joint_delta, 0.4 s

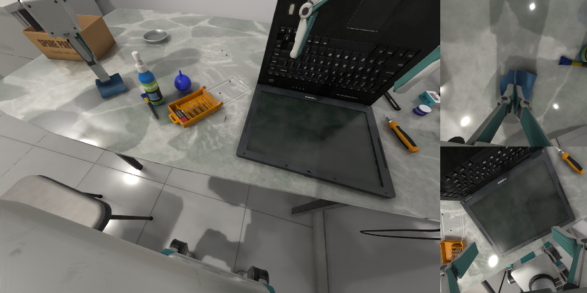R joints 158 25 -81 97 -115 134 -132, 600 -110 174, 0 -1 -100, -34 -94 0, 144. L joints 135 70 -73 103 147 -137 43, 625 469 46, 0 0 -100, -68 -74 0, 2. Torso joints 40. Camera 328 18 319, 48 14 -87, 27 -96 0

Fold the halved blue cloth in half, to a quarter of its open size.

R500500500500500500500501 L572513465590586469613499
